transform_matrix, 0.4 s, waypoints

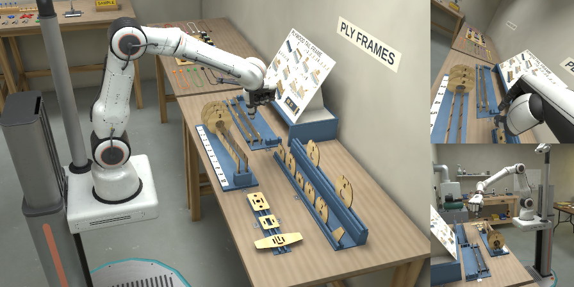R 608 172 232, 7 11 -99, 54 83 13, 3, tips 21 49 176, 23 84 179, 9 62 105, -14 57 94, -30 55 84. Base. Camera 101 -1164 1051, 21 80 -56, 97 -26 0
matrix: -0.837 0.543 0.070 0.608 0.548 0.829 0.111 0.172 0.002 0.131 -0.991 0.232; gripper: 0.003; thumb: 0.021 0.049 0.176; index: 0.023 0.084 0.179; middle: 0.009 0.062 0.105; ring: -0.014 0.057 0.094; little: -0.030 0.055 0.084
base: 0.000 0.000 0.000

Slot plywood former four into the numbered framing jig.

matrix: -0.587 0.804 0.093 0.675 0.810 0.583 0.067 0.038 0.000 0.114 -0.993 0.240; index: 0.022 0.084 0.179; middle: 0.009 0.062 0.104; ring: -0.014 0.057 0.093; little: -0.030 0.055 0.085
